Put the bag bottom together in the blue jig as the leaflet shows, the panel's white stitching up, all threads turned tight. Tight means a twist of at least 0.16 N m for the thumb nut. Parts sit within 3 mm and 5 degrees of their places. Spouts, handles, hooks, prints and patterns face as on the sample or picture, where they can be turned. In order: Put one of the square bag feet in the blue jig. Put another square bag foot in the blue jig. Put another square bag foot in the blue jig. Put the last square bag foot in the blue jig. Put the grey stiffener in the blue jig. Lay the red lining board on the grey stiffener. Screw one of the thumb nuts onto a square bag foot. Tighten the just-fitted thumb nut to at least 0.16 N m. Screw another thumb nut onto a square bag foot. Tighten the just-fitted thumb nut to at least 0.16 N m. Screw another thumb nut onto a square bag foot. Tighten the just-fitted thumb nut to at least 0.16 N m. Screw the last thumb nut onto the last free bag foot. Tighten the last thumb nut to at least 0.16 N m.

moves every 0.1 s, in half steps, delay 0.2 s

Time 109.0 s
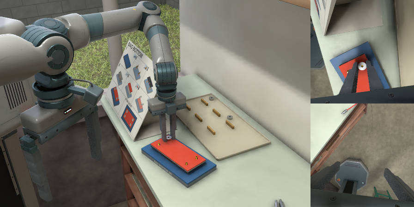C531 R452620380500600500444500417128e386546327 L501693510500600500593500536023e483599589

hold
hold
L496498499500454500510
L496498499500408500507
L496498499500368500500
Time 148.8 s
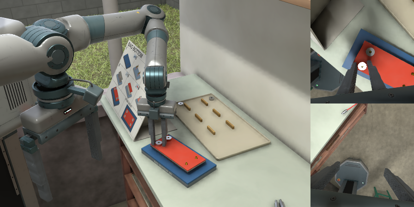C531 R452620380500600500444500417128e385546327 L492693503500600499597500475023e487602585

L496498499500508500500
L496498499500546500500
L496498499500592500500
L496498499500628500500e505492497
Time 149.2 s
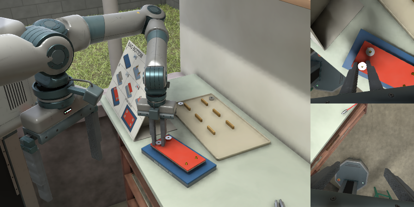C531 R452620380500600500444500417128e385546327 L492693503500600500597500474023e487602584

L496498499500644500500
L498498499500650500500
L498498499500652500500
L498498499500652500500
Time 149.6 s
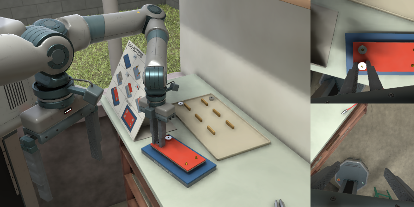C531 R452620380500600500444500417128e386546327 L492693503500600500568500426023e487601584

L498498499500652500500
L496498499500652500500
L496498499500652500500e505494497
L496498499498654499500
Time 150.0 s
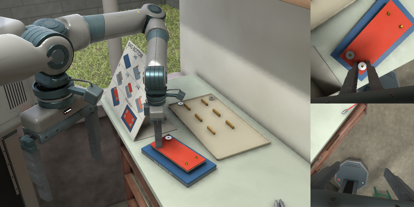C531 R452620380500600500444500417128e386546327 L492693503500600500491500400023e487601584

L496498499498654499500
L496498499498654499500
L496498499500652500500
L496498499500652500500
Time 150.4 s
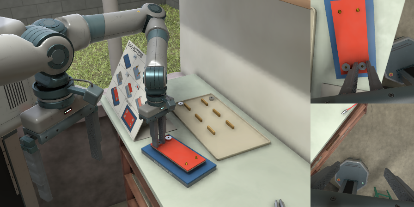C531 R452620380500600500444500417128e386546327 L492693503500600500420500440023e487600584

L496498499500652500500e506494496
L496498499500652500500
L496498499498652499500
L496498499498654499500
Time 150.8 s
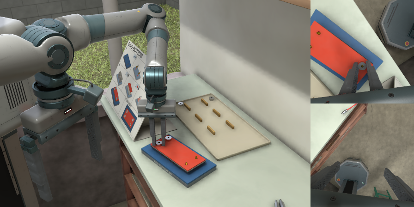C531 R452620380500600500444500417128e386546327 L492693503500600500402500518023e488600584

L496498499498654499500
L498498499500654500500
L498498499500652500500e506492496
L496498499500652500500
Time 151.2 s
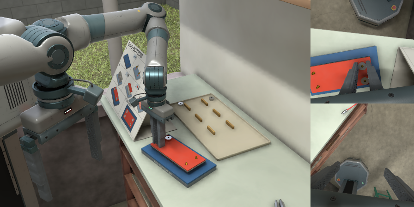C531 R452620380500600500444500417128e386546327 L492693503500600500447500585023e488599584

L496498499500652500500
L498498499500654500500
L498496499498654499500
L498496499498654499500
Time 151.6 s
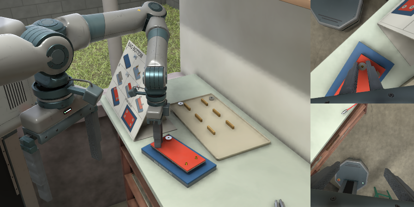C531 R452620380500600500444500417128e386546327 L492693503500600500527500596023e488598583

L498496499498646499500
L496496499500608500500e506492496
L496496499500564500500
hold
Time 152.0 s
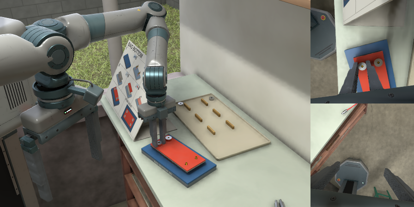C531 R452620380500600500444500417128e386546327 L492693503500600500589500546023e488598584

hold
hold
hold
L496498499500502500510
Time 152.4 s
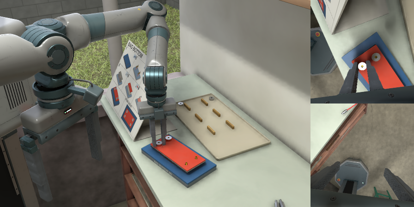C531 R452620380500600500444500417128e386546327 L492693503500600500598500520023e488597583

L496498499500502500507
hold
hold
L500498500500478500500
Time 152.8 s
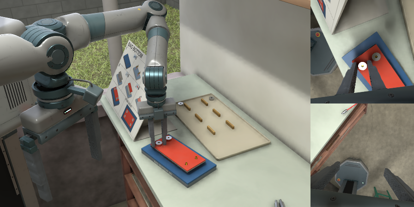C531 R452620380500600500444500417128e386546327 L491693503500600500598500519030e488597583

L498498499500440500500
L498498499500404500500
L497498501500382500500
L497498501500372500500
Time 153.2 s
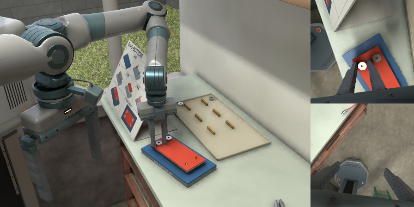C531 R452620380500600500444500417128e386546327 L492693503500600500594500535030e488597583

L498496499500370500500
L498498499500370500500
L498498499500370500500
L497498501500390500500e504496495
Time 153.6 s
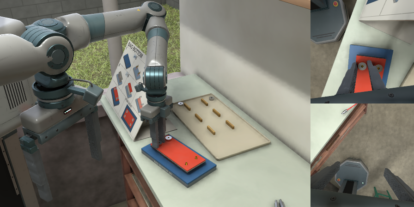C531 R452620380500600500444500417128e386546327 L492693503500600499550501586030e488598584

L498498499500428500500
hold
L496498499
hold
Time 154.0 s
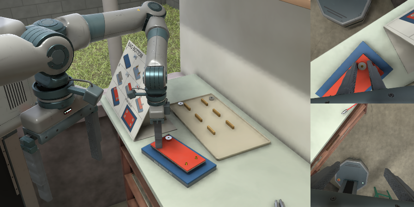C531 R452620380500600500444500417128e386546327 L492693503500600499497501600030e488598584

hold
L498496499500500500470
hold
hold
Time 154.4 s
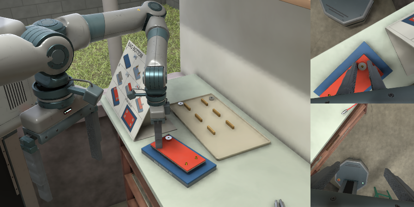C531 R452620380500600500444500417128e386546327 L492693503500600499495501600029e488598584

hold
L498498499501520498500
L498498499501558498500
L498498499501594498500
L496498499500618500500
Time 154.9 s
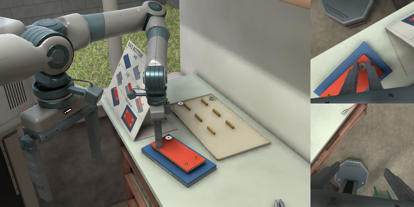C531 R452620380500600500444500417128e386546327 L492693503500600499496501600023e488598584

L496498499500606500500
L496498499500570500500
hold
L498498499500514500500
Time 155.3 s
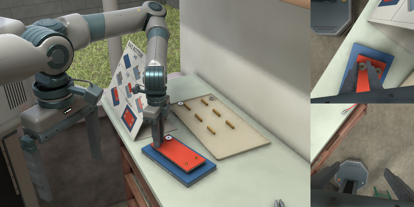C531 R452620380500600500444500417128e386546327 L492693503500600500547500588023e488598583

hold
hold
hold
L498498499500502500510
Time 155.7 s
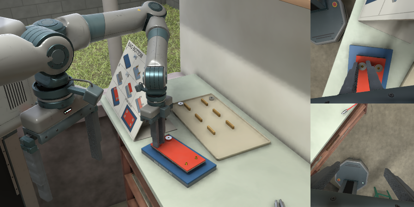C531 R452620380500600500444500417128e386546327 L492693503500600500559500581023e488598583

L498498499500502500509
hold
hold
L496494499
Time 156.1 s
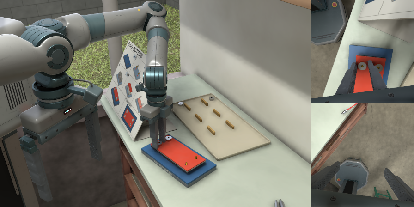C531 R452620380500600500444500417128e386546327 L492693503500600500560500580032e488598583

L496484499
L497474501500494500500
L508464507500468500500
L522460518500438500500
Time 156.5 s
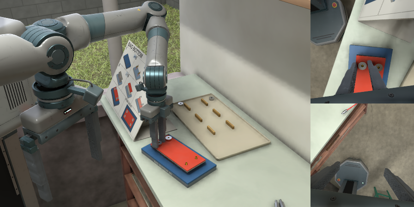C531 R452620380500600500444500417128e386546327 L492692503500600500560500580032e488598583

L551464536500412500500
L579470556500398500500
L601480569500390500500
L611488577501388498500
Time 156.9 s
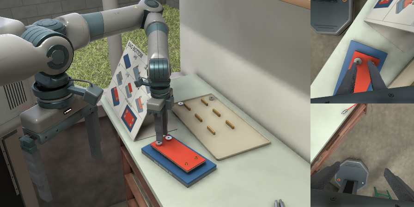C531 R452620380500600500444500417128e386546327 L496687506499600500531500595032e485596587

L617494581501384498500
L618498583501380498500
L614498588500376500500
L608498595502374501500
